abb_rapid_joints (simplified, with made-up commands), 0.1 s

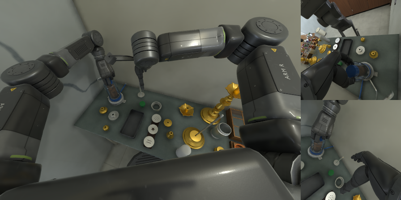R joints 102 24 -91 115 -116 89 -88, 433 -20 304, 0 0 -100, 100 0 0, 96, tips 15 -12 123, 21 106 124, 4 106 125, -13 107 122, -28 104 102. L joints 87 16 -90 41 105 -106 -136, 554 186 203, 21 7 -98, 93 29 22, 35, tips 8 -20 124, 24 -69 125, 7 -72 125, -10 -40 59, -21 -40 53. Torso joints 382. Base. Head -8 55. Camera 66 -9 644, 57 -9 -82, -15 -99 0
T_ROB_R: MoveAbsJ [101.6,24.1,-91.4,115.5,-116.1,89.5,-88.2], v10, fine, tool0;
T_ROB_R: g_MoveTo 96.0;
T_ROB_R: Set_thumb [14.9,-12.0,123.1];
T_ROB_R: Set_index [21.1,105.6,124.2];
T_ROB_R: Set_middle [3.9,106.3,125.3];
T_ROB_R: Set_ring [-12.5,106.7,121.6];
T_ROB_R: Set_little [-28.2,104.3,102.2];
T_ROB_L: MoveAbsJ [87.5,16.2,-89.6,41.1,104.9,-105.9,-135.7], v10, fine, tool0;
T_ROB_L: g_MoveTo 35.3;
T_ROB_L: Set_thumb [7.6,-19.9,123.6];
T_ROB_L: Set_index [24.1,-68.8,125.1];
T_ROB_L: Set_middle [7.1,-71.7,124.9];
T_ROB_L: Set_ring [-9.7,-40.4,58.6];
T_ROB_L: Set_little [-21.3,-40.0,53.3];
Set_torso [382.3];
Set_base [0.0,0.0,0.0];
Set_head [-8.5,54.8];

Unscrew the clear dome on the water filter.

T_ROB_R: MoveAbsJ [101.7,24.1,-91.3,115.3,-115.9,89.5,-88.5], v10, fine, tool0;
T_ROB_L: MoveAbsJ [87.7,19.5,-89.6,44.1,110.0,-99.2,-116.4], v150, fine, tool0;
T_ROB_L: g_MoveTo 20.3;
T_ROB_L: Set_thumb [21.0,-53.9,112.8];
T_ROB_L: Set_index [21.0,-50.9,119.3];
T_ROB_L: Set_middle [5.4,-53.6,118.7];
T_ROB_L: Set_ring [-9.7,-41.1,57.1];
T_ROB_L: Set_little [-21.1,-40.4,52.3];
Set_torso [380.7];
Set_base [-0.1,0.0,0.0];
Set_head [-8.4,54.7];
